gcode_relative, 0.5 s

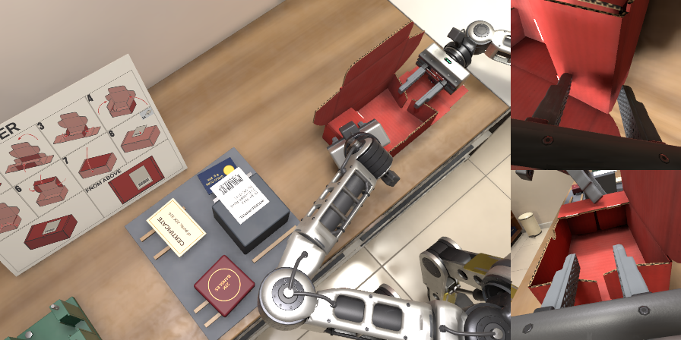R 470 -103 70, -7 98 -17, 100 7 1, 39. L 473 81 83, 50 -38 -78, 16 92 -35, 53. Camera 201 541 1059, 31 -23 -92, -59 -81 1

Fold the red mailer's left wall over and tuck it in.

T1 G91 G1 X-0.7 Y-0.2 Z7.4 A0.0 B1.9 C-0.2 S42.8
T2 G91 G1 X10.6 Y-2.6 Z-13.2 A11.0 B-6.4 C6.7 S49.5
